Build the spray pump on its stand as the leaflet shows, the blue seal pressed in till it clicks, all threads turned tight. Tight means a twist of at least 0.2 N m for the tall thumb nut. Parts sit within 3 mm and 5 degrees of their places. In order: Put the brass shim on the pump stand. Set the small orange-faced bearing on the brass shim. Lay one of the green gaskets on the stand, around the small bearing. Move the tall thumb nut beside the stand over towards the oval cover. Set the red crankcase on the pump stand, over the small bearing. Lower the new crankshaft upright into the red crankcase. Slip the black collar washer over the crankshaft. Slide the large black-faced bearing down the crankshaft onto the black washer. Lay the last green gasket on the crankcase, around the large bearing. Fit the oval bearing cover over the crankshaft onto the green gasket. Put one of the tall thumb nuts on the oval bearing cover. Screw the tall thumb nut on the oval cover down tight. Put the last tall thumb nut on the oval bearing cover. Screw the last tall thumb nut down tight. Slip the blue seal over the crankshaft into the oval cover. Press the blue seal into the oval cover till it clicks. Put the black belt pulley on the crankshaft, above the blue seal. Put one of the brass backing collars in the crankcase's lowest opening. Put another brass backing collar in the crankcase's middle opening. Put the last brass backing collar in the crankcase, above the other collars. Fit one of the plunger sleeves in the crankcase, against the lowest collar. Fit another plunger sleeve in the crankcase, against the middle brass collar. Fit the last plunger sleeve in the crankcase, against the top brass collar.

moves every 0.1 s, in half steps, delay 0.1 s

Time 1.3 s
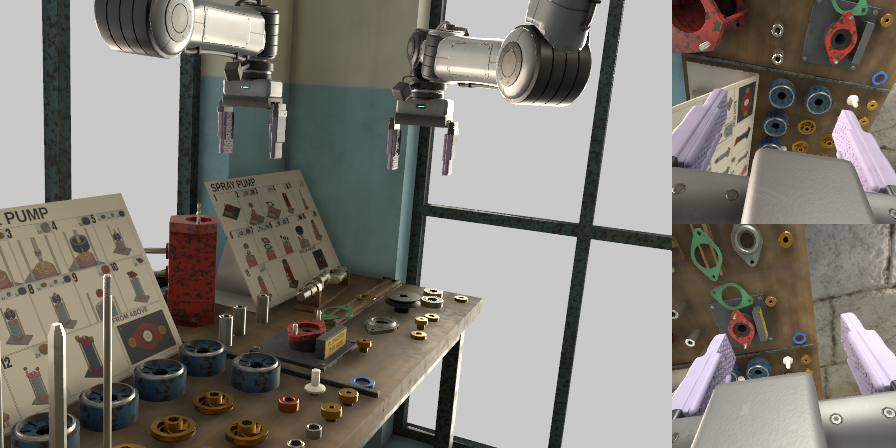C511 R538530552500600500590500457094e563485466 L461527543500600500590500457094e439478457

hold
L505510494501502502500
L516524484503504500500
L525542473507506503500
L534558461508508504500
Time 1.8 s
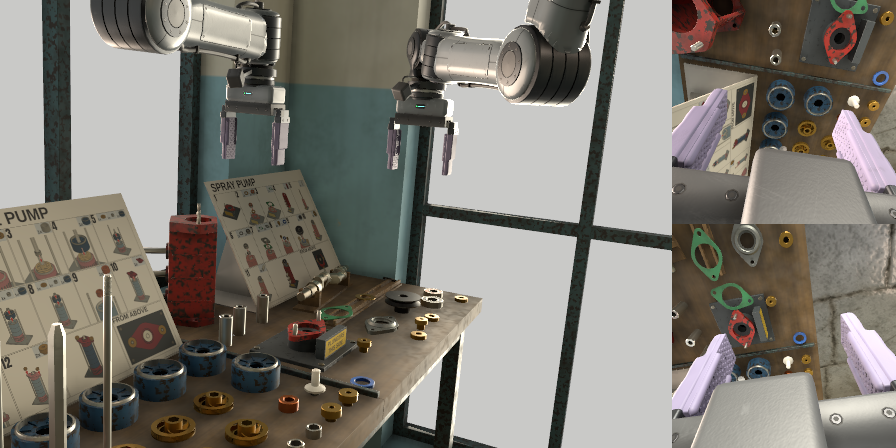C511 R538530552500600500590500457094e563485466 L463530541499600502589501455094e438477456

L530558459508508504500
L521546471508506504500
L510530483
hold
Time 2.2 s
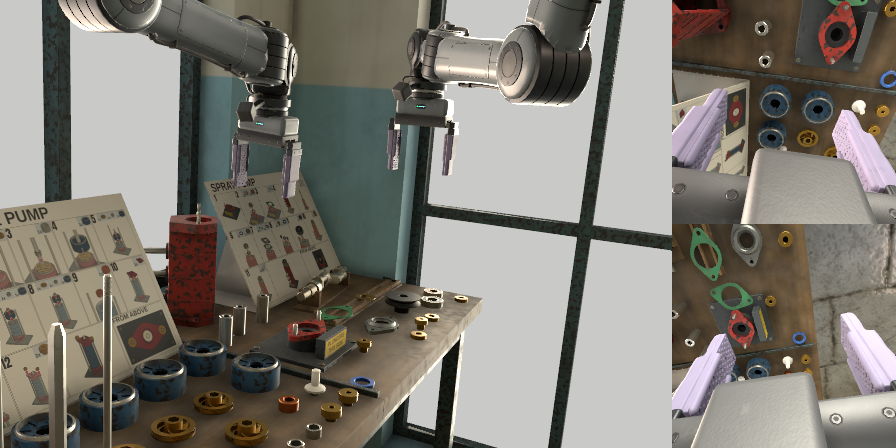C511 R538530552500600500590500457094e563485466 L468542534496600508587508451094e429472453

L503502498
hold
hold
B500500502
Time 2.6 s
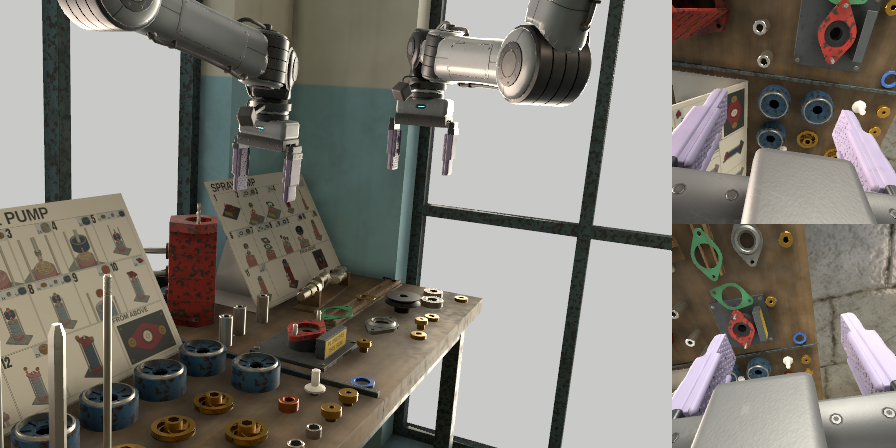C511 R538530552500600500590500457094e563485466 L469543533496600508587507451094e429472452

B500498506
B501496511
L502500499 B501495517
B501494523
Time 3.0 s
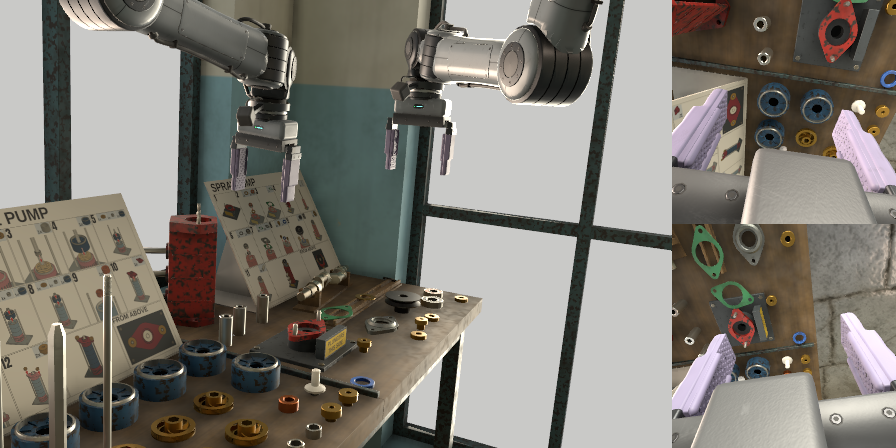C511 R537530552500600500591500459094e564485466 L468542532496600507588507453094e430472450

B502492528
B502490533
B502488539
B503487544
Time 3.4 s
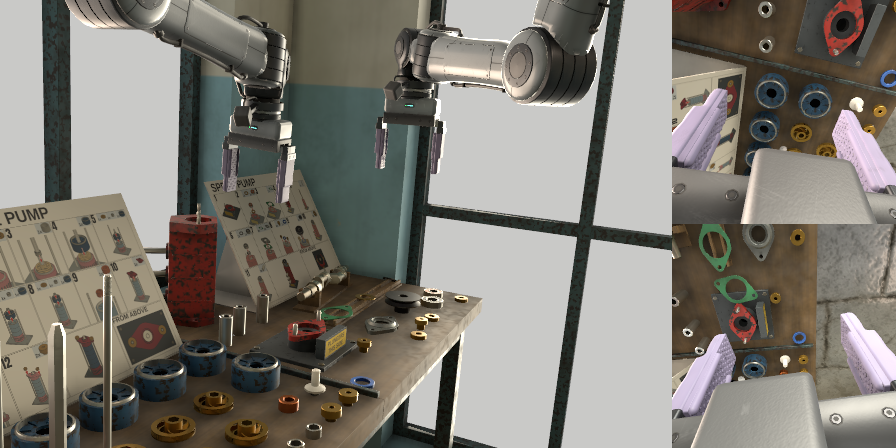C511 R532530554500600500595500468094e566485470 L465542527495600507592507461094e435472443

B503486548
B504484553
B504483557
B504482561
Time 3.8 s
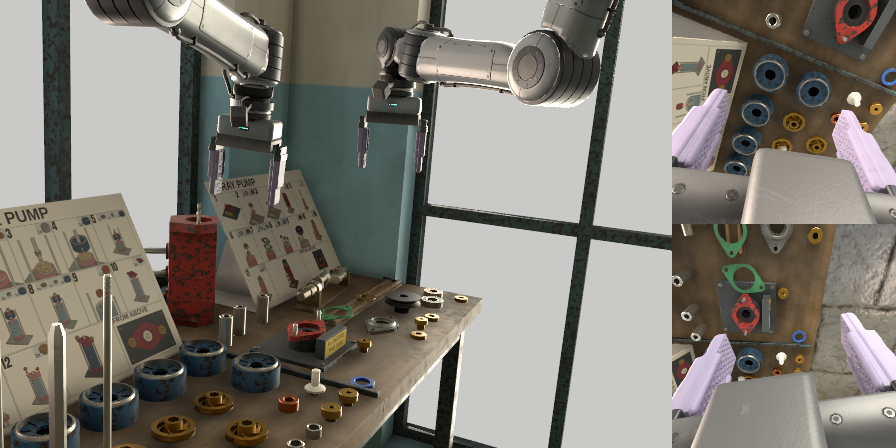C511 R522530555500600500599500485094e571485479 L462542516494600506597507478094e448472427

B504481565
B505480569
B505479572
B505478574
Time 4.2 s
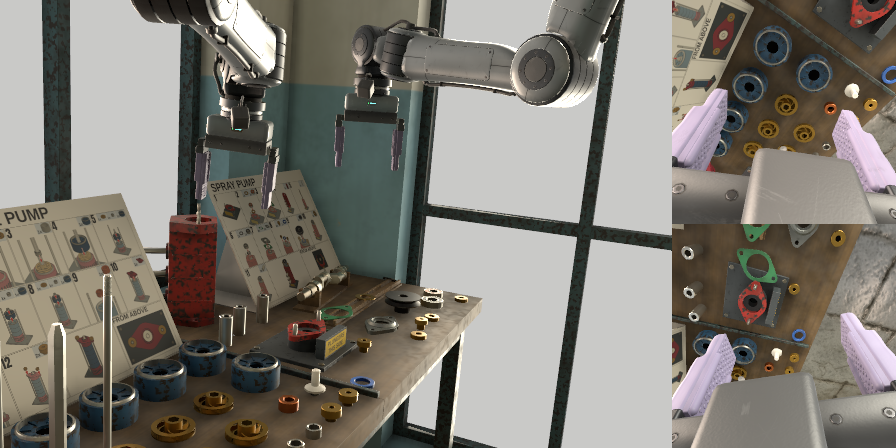C511 R512530554500600500600500503094e574485487 L459542505493600505600507497094e460472417

B506477577
B506477579
B506477581
B506476582
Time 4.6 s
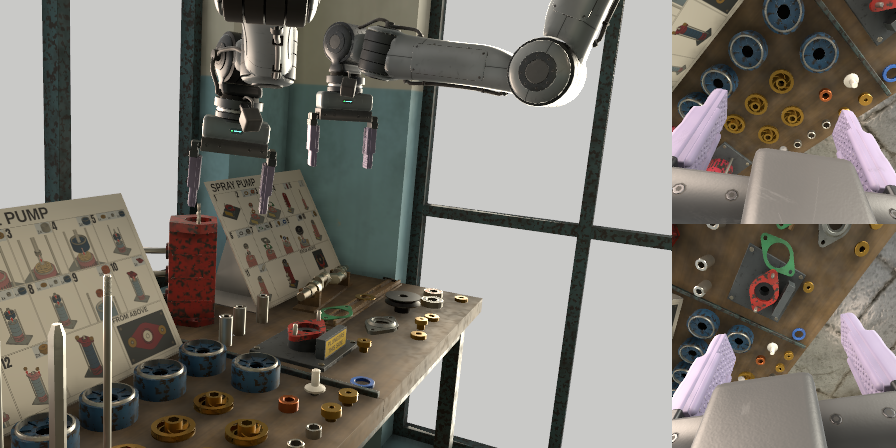C511 R500530550500600500596500527094e576485500 L460542490492600503598507520094e481472404

B506475583
B506475584
B507476584
B507476584
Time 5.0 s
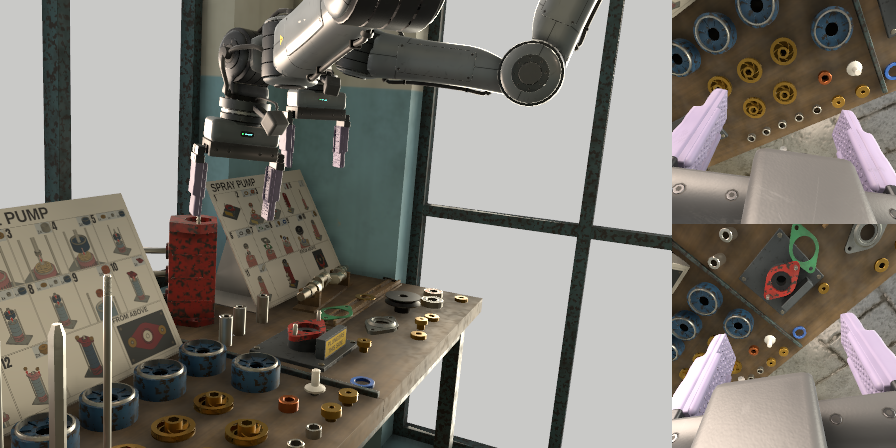C511 R488530543500600500586500551094e574485514 L465542475492600501589507545094e507472397

B506476584
B506476583
B506476581
B506476579
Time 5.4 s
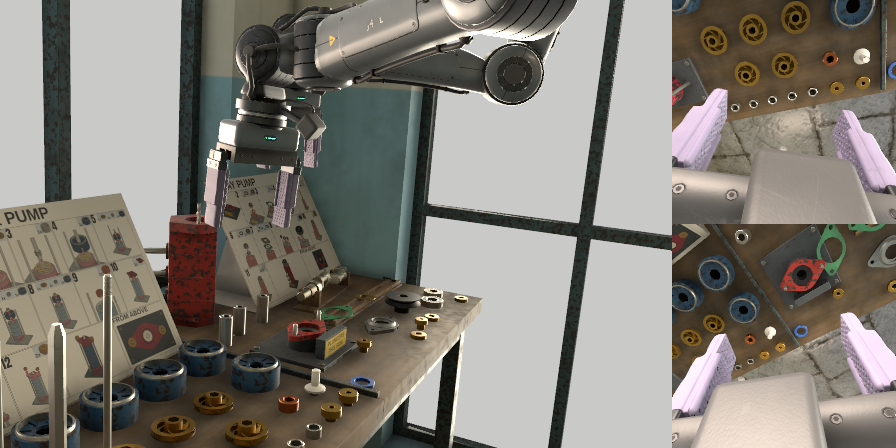C511 R478530533500600500570500571094e568485527 L473542461492600499575507566094e533472397

B505477577
B505478575
B505479573
B505480570
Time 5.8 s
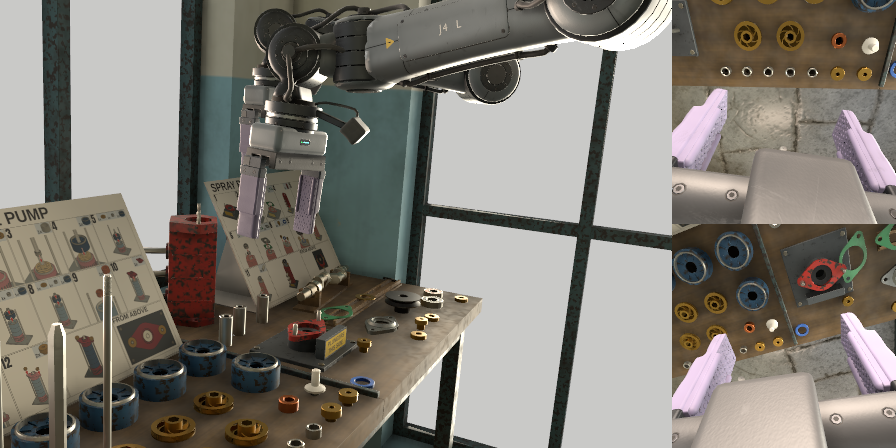C511 R471530522500600500551500586094e561485537 L483542451492600497557507582094e558472403

B505481566
B505482562
B504483558
B503484554
